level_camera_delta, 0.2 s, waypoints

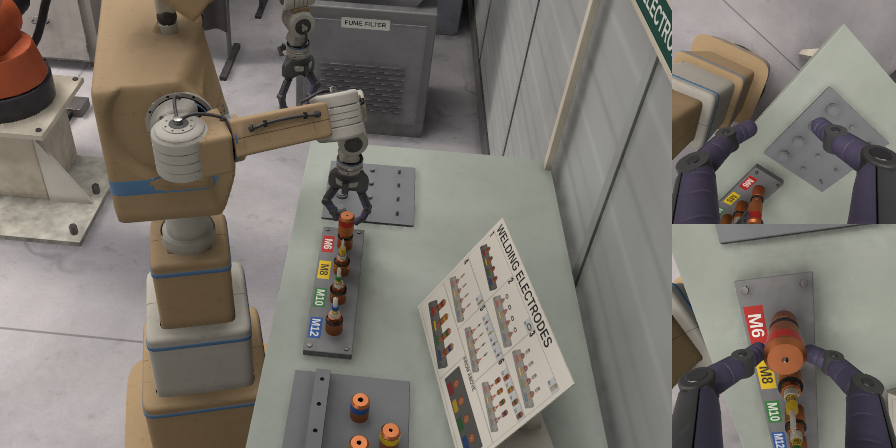R 65 1135 1311, 0 100 0, 97 0 -25, 31, tips 0 -23 145, 0 24 146. L -61 1024 1624, 0 100 0, 79 0 61, 49, tips 0 33 146, 0 -33 147. Base. Camera 1245, 2 66 75, 100 -4 0

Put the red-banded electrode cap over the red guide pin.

R500504501500500500485t500519493i500472489 L500500500500500500501t500500500i500500500 B500500500
